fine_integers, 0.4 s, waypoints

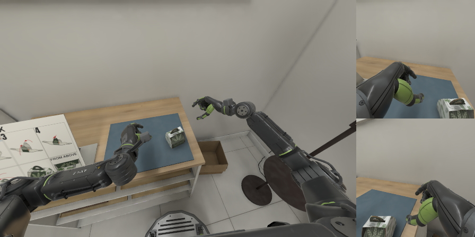R 557 -151 162, 9 72 -69, 95 14 28, 41, tips 15 8 124, 15 85 126, 6 44 74, -10 41 66, -21 39 59. L 451 101 159, 60 -41 -69, -75 -60 -28, 29, tips 15 -16 124, 15 -77 125, 6 -43 74, -10 -40 66, -22 -39 60. Base. Camera 103 -9 587, 69 -7 -72, -10 -99 0
55677,-15136,16169,-15678,-20457,-9529,4146,1513,802,12421,1501,8532,12552,636,4363,7404,-1021,4051,6604,-2143,3923,5943,45084,10142,15926,24667,-13605,12024,2923,1457,-1616,12449,1495,-7742,12515,619,-4337,7431,-989,-4044,6596,-2175,-3909,5987,0,0,0

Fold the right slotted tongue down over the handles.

done
